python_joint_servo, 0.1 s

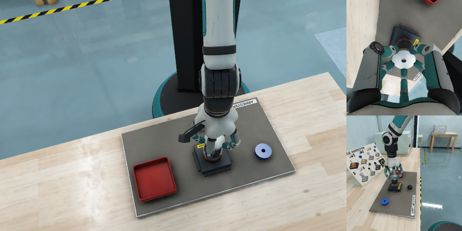R joints -8 42 98 0 40 -163, 613 83 130, 0 0 -100, -99 16 0, 49, tips 0 -34 146, 31 -10 146, 19 25 146, -19 25 146, -31 -10 146. Torso joints 762. Camera 982 79 833, -52 -14 -84, -14 99 -8
arm.servo_j([-0.147, 0.732, 1.706, 0.002, 0.699, -2.838])
arm.gripper.move(0.049)
arm.move_thumb(0.000, -0.034, 0.146)
arm.move_index(0.031, -0.010, 0.146)
arm.move_middle(0.019, 0.025, 0.146)
arm.move_ring(-0.019, 0.025, 0.146)
arm.move_little(-0.031, -0.010, 0.146)
torso.move(0.762)

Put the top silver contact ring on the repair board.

arm.servo_j([-0.183, 0.678, 1.770, 0.000, 0.690, -2.839])
arm.gripper.move(0.034)
arm.move_thumb(0.000, -0.017, 0.140)
arm.move_index(0.008, -0.003, 0.135)
arm.move_middle(0.005, 0.007, 0.135)
arm.move_ring(-0.005, 0.007, 0.135)
arm.move_little(-0.009, -0.003, 0.136)
